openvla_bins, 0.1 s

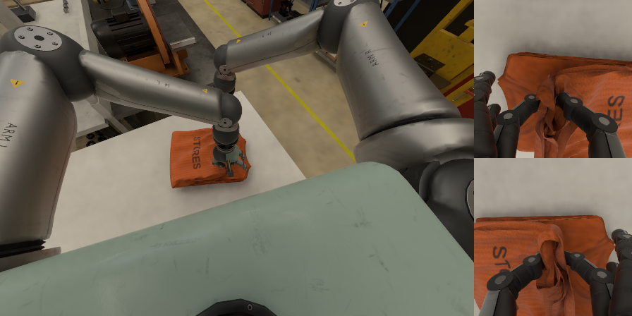R -75 -161 736, -15 41 90, 98 -5 18, 5, tips 0 -12 145, 23 79 145, 0 11 146, -23 78 145. L -45 27 645, -6 44 89, -99 8 -11, 3, tips 0 13 146, 23 -78 145, 0 -8 147, -23 -77 145. Base. Camera 737, 0 -44 -90

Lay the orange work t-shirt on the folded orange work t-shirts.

129 129 130 128 128 128 0 128 128 128 128 128 128 128 128 128 128 128 128 129 129 131 128 128 128 0 128 128 128 128 128 128 128 128 128 128 128 128 128 128 128
